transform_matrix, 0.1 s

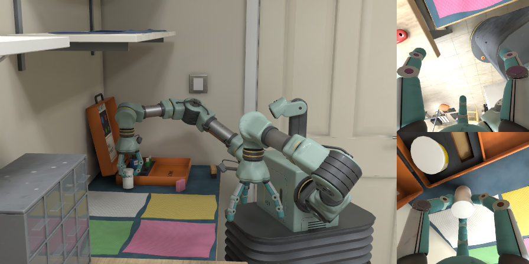R 516 -452 70, 0 0 -100, -26 97 0, 36, tips 0 -27 146, 23 13 146, -22 12 146. L 301 232 134, 0 0 -100, -17 -99 0, 142, tips 0 82 147, 71 -41 147, -71 -41 147. Base. Camera 888 1431 643, -33 -92 -21, -94 33 0
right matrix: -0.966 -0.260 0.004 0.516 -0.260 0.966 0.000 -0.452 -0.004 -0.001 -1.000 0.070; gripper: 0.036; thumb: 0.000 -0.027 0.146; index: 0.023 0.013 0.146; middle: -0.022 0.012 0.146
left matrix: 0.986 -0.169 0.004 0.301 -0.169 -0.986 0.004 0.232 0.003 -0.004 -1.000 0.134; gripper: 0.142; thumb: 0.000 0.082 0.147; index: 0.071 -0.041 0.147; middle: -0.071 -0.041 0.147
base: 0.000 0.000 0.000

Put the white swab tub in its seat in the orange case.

right matrix: -0.966 -0.260 0.004 0.515 -0.260 0.966 0.000 -0.451 -0.004 -0.001 -1.000 0.101; gripper: 0.021; thumb: 0.000 -0.016 0.142; index: 0.009 0.005 0.140; middle: -0.008 0.005 0.141
left matrix: 0.986 -0.169 0.004 0.301 -0.169 -0.986 0.003 0.232 0.004 -0.004 -1.000 0.134
